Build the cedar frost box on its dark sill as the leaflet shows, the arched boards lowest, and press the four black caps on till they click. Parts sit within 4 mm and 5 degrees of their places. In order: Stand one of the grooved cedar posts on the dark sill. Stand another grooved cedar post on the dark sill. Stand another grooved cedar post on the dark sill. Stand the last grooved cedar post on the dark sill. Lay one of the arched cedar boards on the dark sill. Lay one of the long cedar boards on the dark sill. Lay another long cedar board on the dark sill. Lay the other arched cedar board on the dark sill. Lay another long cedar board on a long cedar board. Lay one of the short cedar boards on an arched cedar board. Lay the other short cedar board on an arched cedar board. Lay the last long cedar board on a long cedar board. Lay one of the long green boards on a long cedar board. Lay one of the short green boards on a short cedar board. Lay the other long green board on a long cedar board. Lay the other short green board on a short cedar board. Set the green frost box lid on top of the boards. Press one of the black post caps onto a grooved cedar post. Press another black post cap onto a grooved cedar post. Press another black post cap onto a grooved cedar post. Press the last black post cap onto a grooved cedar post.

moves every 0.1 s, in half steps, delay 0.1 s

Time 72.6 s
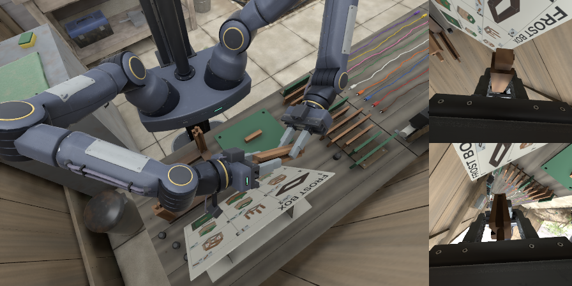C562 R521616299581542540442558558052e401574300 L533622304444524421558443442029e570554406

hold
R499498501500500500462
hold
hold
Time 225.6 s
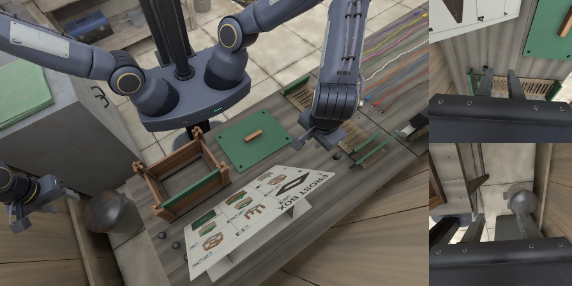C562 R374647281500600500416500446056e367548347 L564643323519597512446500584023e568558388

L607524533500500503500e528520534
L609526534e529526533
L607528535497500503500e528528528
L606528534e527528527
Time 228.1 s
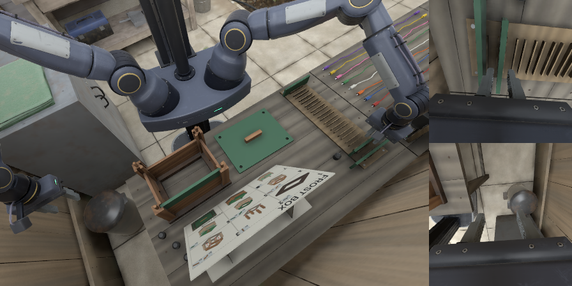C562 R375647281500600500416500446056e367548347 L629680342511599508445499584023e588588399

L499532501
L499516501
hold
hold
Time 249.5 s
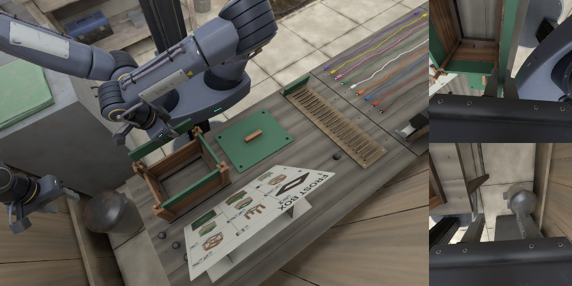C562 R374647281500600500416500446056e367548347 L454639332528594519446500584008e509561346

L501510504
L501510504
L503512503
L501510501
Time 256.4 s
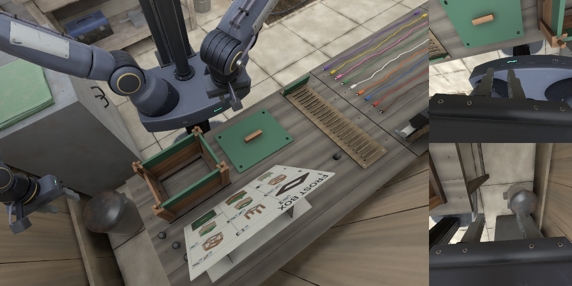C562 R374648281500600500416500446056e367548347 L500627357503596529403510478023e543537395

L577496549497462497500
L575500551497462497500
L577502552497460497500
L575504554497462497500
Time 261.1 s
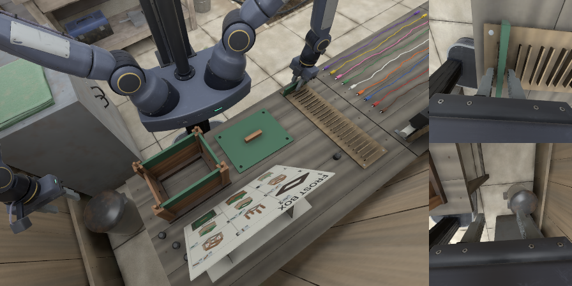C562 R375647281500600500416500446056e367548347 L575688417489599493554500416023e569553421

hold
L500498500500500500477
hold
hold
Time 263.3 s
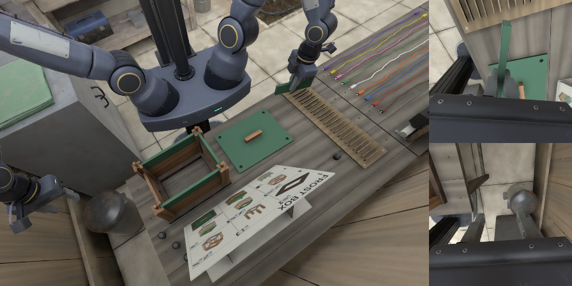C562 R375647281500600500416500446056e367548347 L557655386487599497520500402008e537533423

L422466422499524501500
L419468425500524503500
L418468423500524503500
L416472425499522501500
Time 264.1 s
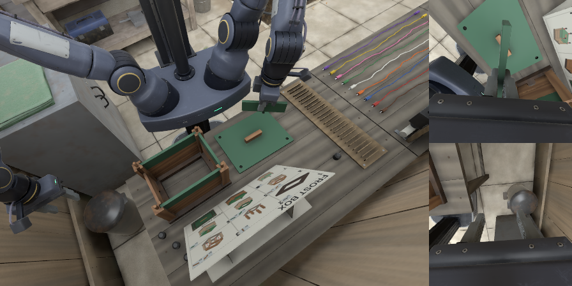C562 R374647281500600500416500446056e367548347 L523642355487599502485500401008e540533412

L412478432499524501500
L411480434499522501500
L407482433499522501500
L407482436499524501500
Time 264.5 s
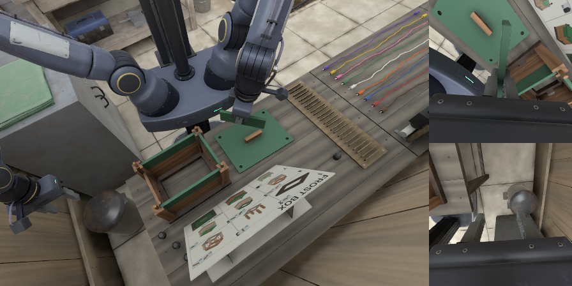C562 R374647281500600500416500446056e367548347 L504638341488599504469500405008e541535396

L406482434499524501500
L407484436499524501500
L406486437500524500500
L408488440500524500500
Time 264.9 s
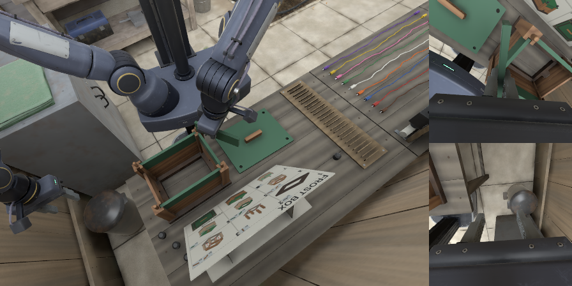C562 R374647281500600500416500446056e367548347 L484634327488599506454500411008e534539377

L404490438499526501500e448538418
L407490441499528501500
L405492440499530501500
L405494443499530501500
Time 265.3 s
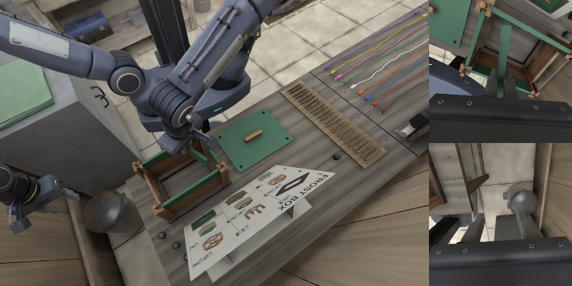C562 R374647281500600500416500446056e367548347 L464632314490599509438500422008e522547361

L404498444499532501500
L404502447500532500500
L406510453500528500500
L423520462499518501500
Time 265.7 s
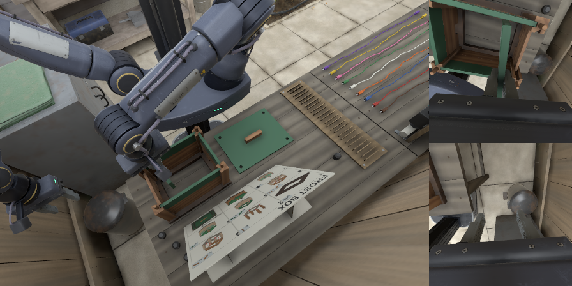C562 R374647281500600500416500446056e367548347 L443632302492599511422501438008e504558348

L445528474499510501500
L472528487499504501500
L489522497
hold
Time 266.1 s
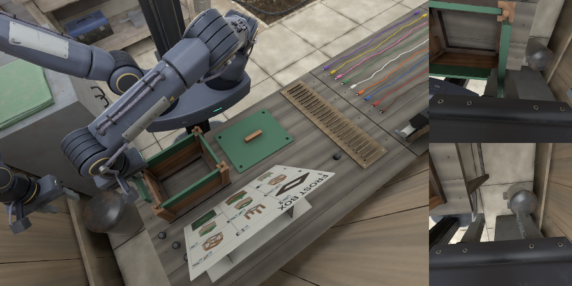C562 R374648281500600500416500446056e367548347 L430638296493599512416501446008e491568343

L501502504
hold
hold
hold
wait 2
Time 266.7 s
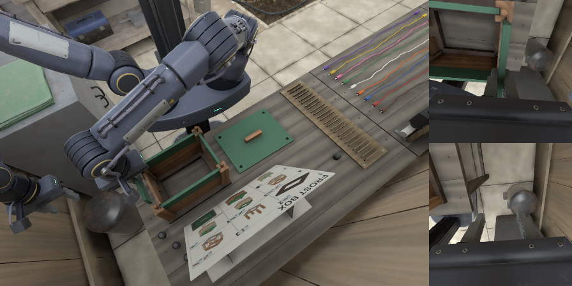C562 R374647281500600500416500446056e367548347 L430639296492599512416500446008e490569343

L504496504
hold
L501498504
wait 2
L503500503
L503504503497502500500
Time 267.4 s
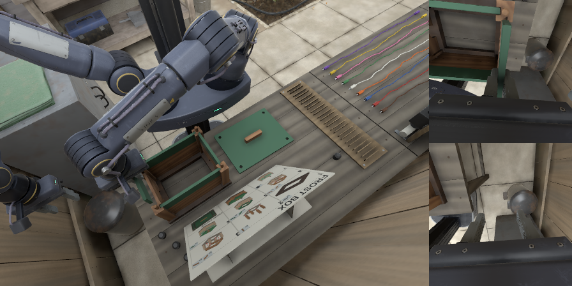C562 R374648281500600500416500446056e367548347 L430639296492599512416500446008e491568343

L503508503e504506496
L503510503
L503512503
L501510504
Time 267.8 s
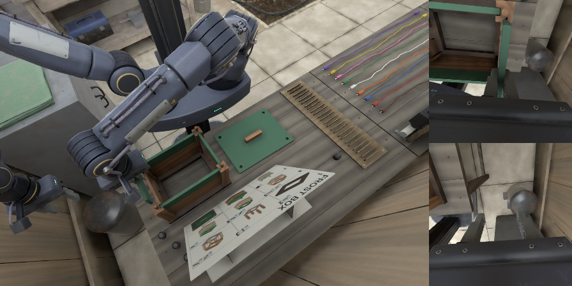C562 R374648281500600500416500446056e367548347 L431641296493599511416500446008e492569343

L501510504
L503510503
L501510501
L500510503
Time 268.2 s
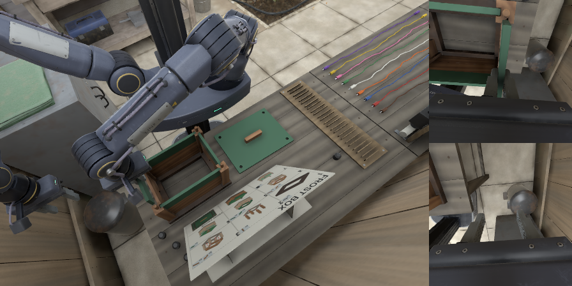C562 R374647281500600500416500446056e367548347 L431643296493599511416500446008e492569342

L500510503
L501510504
L503510503
L503510503
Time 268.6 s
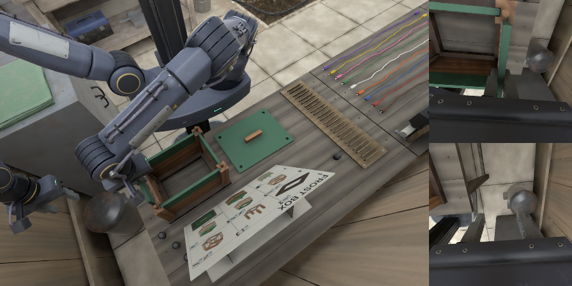C562 R374647281500600500416500446056e367548347 L431646296493599511416500446008e492570342

L501508501
L500508503
L500510503
L501510504
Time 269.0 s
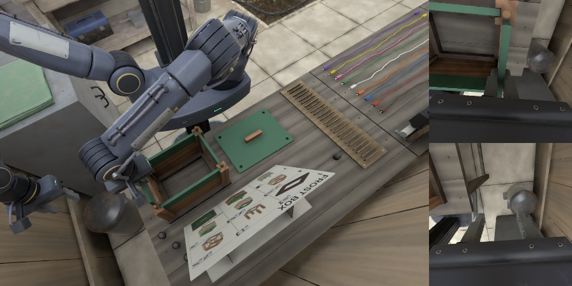C562 R374647281500600500416500446056e367548347 L431648296493599511416500446008e492571341

L503508503
hold
hold
L500498503
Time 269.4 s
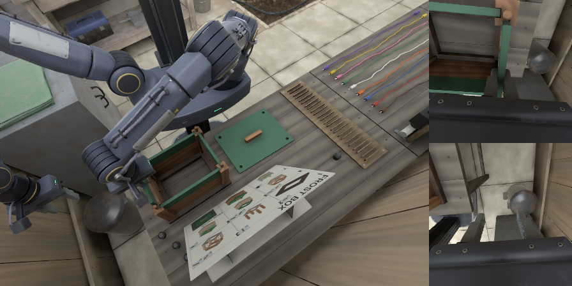C562 R374647281500600500416500446056e367548347 L431650296493599511416500446008e492572341

hold
L500502503
L500510503
L501524504
L503536503
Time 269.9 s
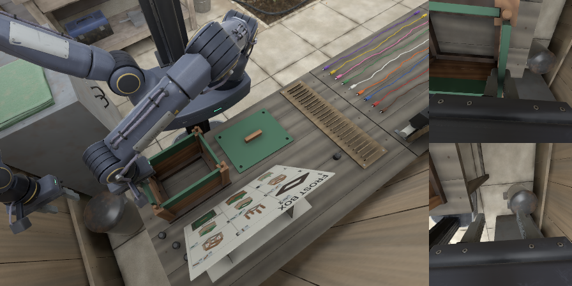C562 R374647281500600500416500446056e367548347 L430651296493599511416500446008e491572341

L503538503
L501532501
L501522501
L501514501
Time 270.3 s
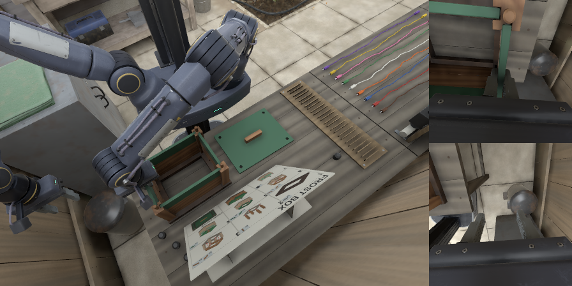C562 R374647281500600500416500446056e367548347 L431659296493599511416500446008e491575340

hold
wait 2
L501500504500500500515
hold
hold
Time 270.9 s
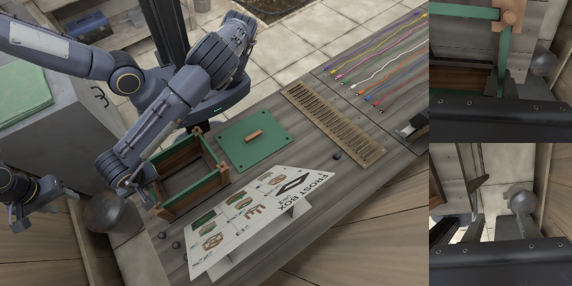C562 R374647281500600500416500446056e367548347 L431660296493599511416500446008e491576339

hold
L501498501
hold
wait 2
L500482503
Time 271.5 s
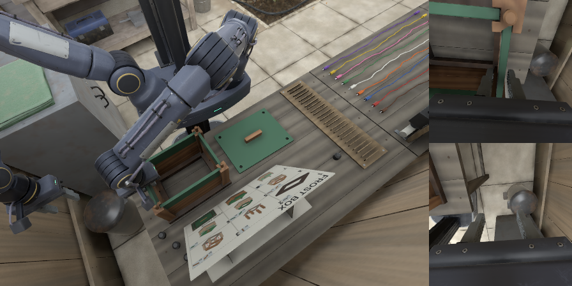C562 R374647281500600500416500446056e367548347 L431660296493599511416500446023e491576339

L501464504499500499521
L505444506499504499500
L511432509500510500500e515474511
L520430517499520501500
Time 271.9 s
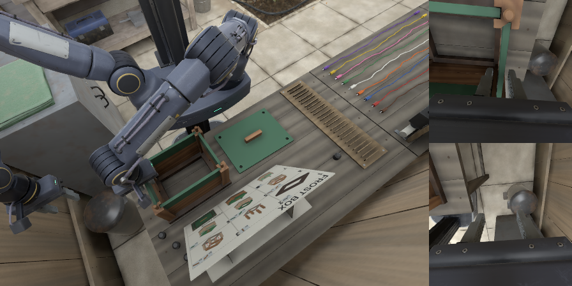C562 R374648281500600500416500446056e367548347 L431654297493599511415500447033e491573341

L533440524497528500500
L544454533497534500500
L553464541499536501500
L567472547497538503500
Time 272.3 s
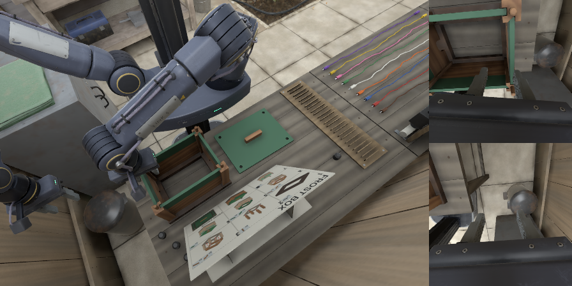C562 R374648281500600500416500446056e367548347 L437642301495599510407499463044e498565344

L574478552496538501500
L582484558497538500500e579464534
L585490561497538500500
L590496561497538500500
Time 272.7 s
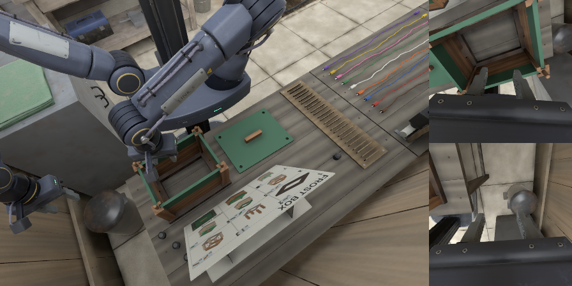C562 R374647281500600500416500446056e367548347 L452637311496600509401497490044e514555351

L592500563497536500500
L593506564497536500500
L593510564497536500500e575482556
L592516563499536501500
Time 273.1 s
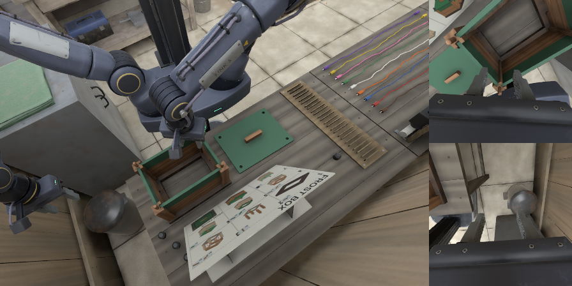C562 R374647281500600500416500446056e367548347 L471638323498600507401497517044e530549362

L590520561499534501500
L590524561497534500500
L590528561497536500500
L589534560497536500500
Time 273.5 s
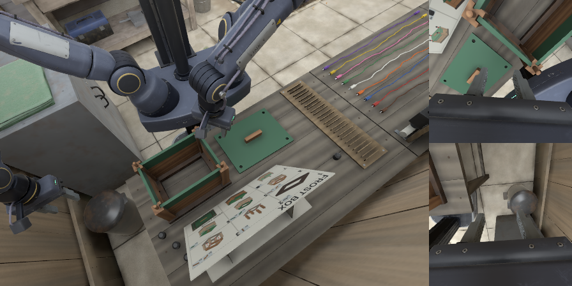C562 R374647281500600500416500446056e367548347 L490642335499600505409497541044e544545375

L586540560497538500500
L581546557497538500500e540504553
L573548548497538500500
L567554545497538500500
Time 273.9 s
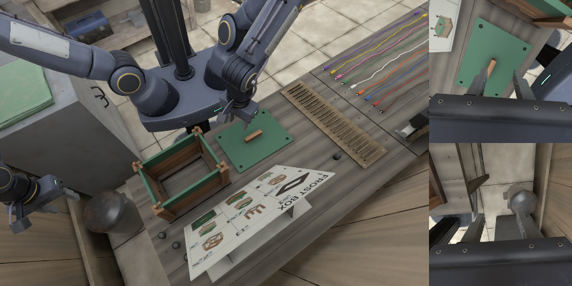C562 R374647281500600500416500446056e367548347 L507650346500600503423498564044e553544388

L556556538497536500500
L541556530497530500500
L530554521497526500500
L516540512497516500500
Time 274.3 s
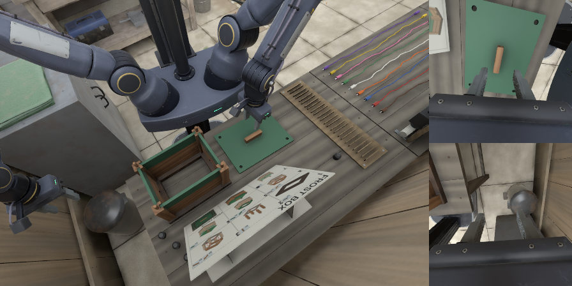C562 R374647281500600500416500446056e367548347 L519662354500600501442499581044e559548392

L507528507
L501512504500502500500
hold
L501500501
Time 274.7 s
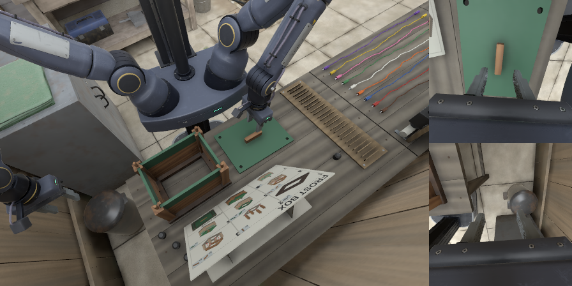C562 R374647281500600500416500446056e367548347 L521669355500600500448500586044e562551388

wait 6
L501500501
hold
hold
hold
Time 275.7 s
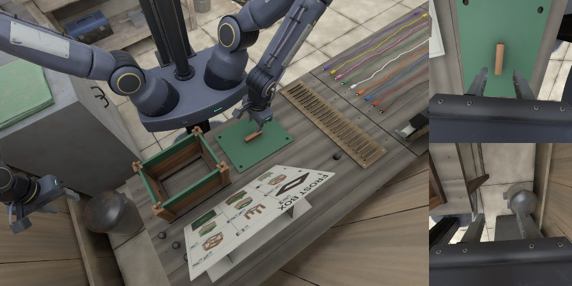C562 R374647281500600500416500446056e367548347 L522669355500600500449500586044e562551388

L501516501
L503534500
L504558499499500499500e518546446
L503572500
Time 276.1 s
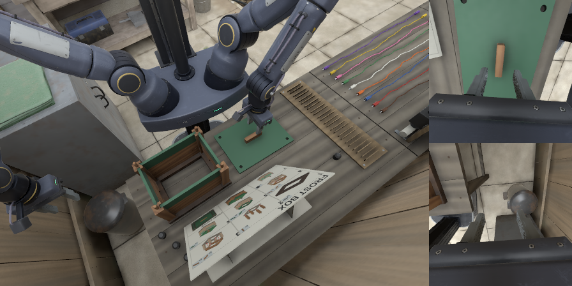C562 R374647281500600500416500446056e367548347 L522674355500600500448500586044e563554385

L501576501
L500566500
L500546503
L500530503
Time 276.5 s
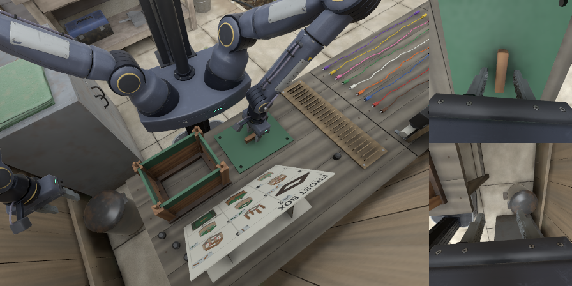C562 R374647281500600500416500446056e367548347 L522689355500600500448500586044e566566372

hold
L501504501
hold
L500500503500500500460
L500498503500500500460
L500498503499500501460
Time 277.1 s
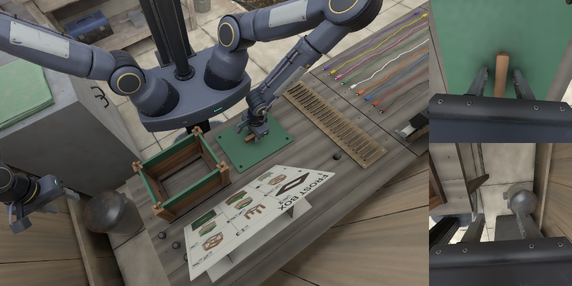C562 R374647281500600500416500446056e367548347 L522691355500600500448500586044e567570369

hold
L501500501500500500465
hold
hold
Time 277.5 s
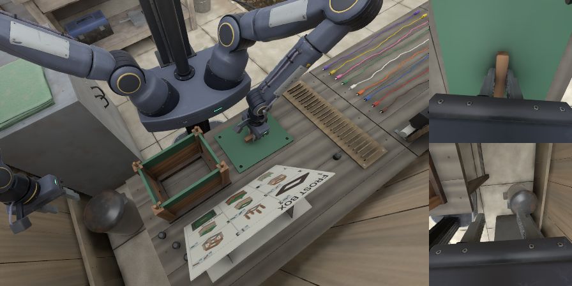C562 R374647281500600500416500446056e367548347 L522691355500600500449500586017e567570369

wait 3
L503492497
L507484493
L516472482
L525462474
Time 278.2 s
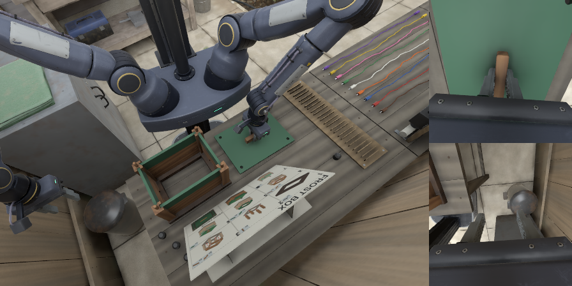C562 R375647281500600500416500446056e367548347 L523690354500600500448500586017e567568370

L529448469
L527436470
L521422478e495454563
L516408485e489450572
